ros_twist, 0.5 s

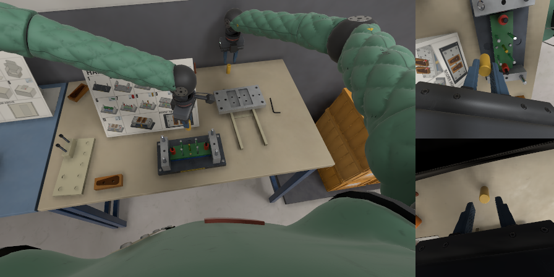R 984 -259 936, 0 0 -100, 3 -100 0, 39. L 574 -4 1020, 1 0 -100, -92 38 0, 21. Base. Head -9 60. Camera 134 -11 1653, 49 -8 -87, -15 -99 0

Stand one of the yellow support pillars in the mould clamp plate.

right_twist: {linear: {x: 0.002, y: -0.001, z: -0.003}, angular: {x: 0.00, y: 0.00, z: 0.00}}
right_gripper: {position: 0.039}
left_twist: {linear: {x: -0.008, y: 0.009, z: -0.158}, angular: {x: 0.00, y: 0.00, z: 0.00}}
left_gripper: {position: 0.000}
cmd_vel: {linear: {x: 0.000, y: 0.000}, angular: {z: 0.000}}
head: {pan: 0.00, tilt: 0.00}
